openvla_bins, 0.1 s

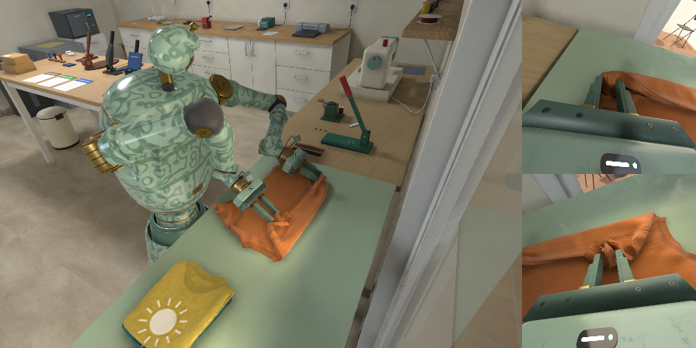R 36 130 939, 72 68 -10, -57 51 -65, 24. L 208 6 1100, 82 54 -17, -50 53 -69, 25. Base. Camera 1492, -4 -80 -59

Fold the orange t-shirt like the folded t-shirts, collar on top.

125 127 129 128 127 128 64 125 127 129 128 128 128 66 128 128 128
